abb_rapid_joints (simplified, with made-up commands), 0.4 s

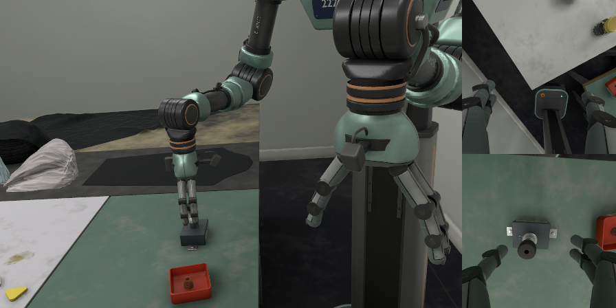R joints -11 20 104 20 -92 -34, 360 -331 93, 0 0 -100, 78 63 0, 95, tips 0 -57 146, 12 55 146, -12 55 146. L joints 38 -7 77 -6 -115 92, 591 189 289, 0 0 -100, 0 -100 0, 126, tips 0 75 145, 12 -74 147, -12 -74 147. Torso joints 856. Camera 1042 343 557, -74 -58 -33, -59 80 -8
T_ROB_R: MoveAbsJ [-10.9,20.0,104.0,19.7,-92.3,-34.3], v10, fine, tool0;
T_ROB_R: g_MoveTo 95.4;
T_ROB_R: Set_thumb [0.0,-57.2,146.2];
T_ROB_R: Set_index [11.5,55.4,146.4];
T_ROB_R: Set_middle [-11.5,55.2,146.4];
T_ROB_L: MoveAbsJ [38.5,-6.6,77.0,-5.7,-115.5,91.7], v10, fine, tool0;
T_ROB_L: g_MoveTo 126.1;
T_ROB_L: Set_thumb [0.0,75.1,145.4];
T_ROB_L: Set_index [11.5,-74.1,146.5];
T_ROB_L: Set_middle [-11.5,-74.1,146.5];
Set_torso [856.4];

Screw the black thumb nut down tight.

T_ROB_R: MoveAbsJ [-8.6,17.3,102.8,17.2,-93.7,-35.3], v40, fine, tool0;
T_ROB_R: g_MoveTo 99.5;
T_ROB_R: Set_thumb [0.0,-58.0,145.5];
T_ROB_R: Set_index [11.5,57.4,146.3];
T_ROB_R: Set_middle [-11.5,58.2,146.4];
